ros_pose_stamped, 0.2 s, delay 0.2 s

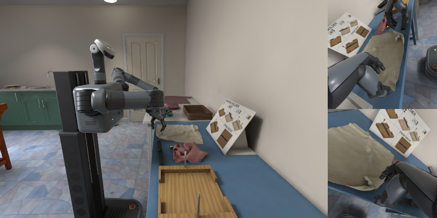R 345 199 82, -9 -1 -100, 99 -10 -9, 50, tips 17 14 123, 27 80 125, 6 80 125, -16 80 121. L 328 470 81, -8 0 -100, -73 68 6, 50, tips 17 -14 123, 27 -80 125, 6 -80 125, -16 -80 121. Base. Camera 460 -875 502, -6 97 -25, 100 6 0
right_pose: {position: {x: 0.3452, y: 0.1986, z: 0.0816}, orientation: {x: -0.741, y: -0.670, z: 0.037, w: 0.027}}
right_gripper: {position: 0.0497}
right_thumb: {thumb_x: 0.0170, thumb_y: 0.0139, thumb_z: 0.1234}
right_index: {index_x: 0.0266, index_y: 0.0804, index_z: 0.1250}
right_middle: {middle_x: 0.0056, middle_y: 0.0799, middle_z: 0.1246}
right_ring: {ring_x: -0.0155, ring_y: 0.0799, ring_z: 0.1213}
left_pose: {position: {x: 0.3275, y: 0.4703, z: 0.0809}, orientation: {x: 0.401, y: -0.915, z: -0.015, w: 0.039}}
left_gripper: {position: 0.0499}
left_thumb: {thumb_x: 0.0169, thumb_y: -0.0139, thumb_z: 0.1233}
left_index: {index_x: 0.0266, index_y: -0.0804, index_z: 0.1250}
left_middle: {middle_x: 0.0056, middle_y: -0.0801, middle_z: 0.1245}
left_ring: {ring_x: -0.0156, ring_y: -0.0805, ring_z: 0.1213}
base: {forward: 0.0000, left: 0.0000, turn_left: 0.000}

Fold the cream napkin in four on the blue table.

right_pose: {position: {x: 0.3720, y: 0.1969, z: 0.0813}, orientation: {x: -0.682, y: -0.731, z: 0.022, w: 0.019}}
right_gripper: {position: 0.0501}
right_thumb: {thumb_x: 0.0168, thumb_y: 0.0137, thumb_z: 0.1234}
right_index: {index_x: 0.0266, index_y: 0.0800, index_z: 0.1248}
right_middle: {middle_x: 0.0056, middle_y: 0.0797, middle_z: 0.1248}
right_ring: {ring_x: -0.0159, ring_y: 0.0800, ring_z: 0.1213}
left_pose: {position: {x: 0.3524, y: 0.4709, z: 0.0802}, orientation: {x: 0.541, y: -0.841, z: -0.009, w: 0.026}}
left_gripper: {position: 0.0502}
left_thumb: {thumb_x: 0.0170, thumb_y: -0.0137, thumb_z: 0.1233}
left_index: {index_x: 0.0269, index_y: -0.0811, index_z: 0.1247}
left_middle: {middle_x: 0.0056, middle_y: -0.0802, middle_z: 0.1245}
left_ring: {ring_x: -0.0158, ring_y: -0.0806, ring_z: 0.1213}
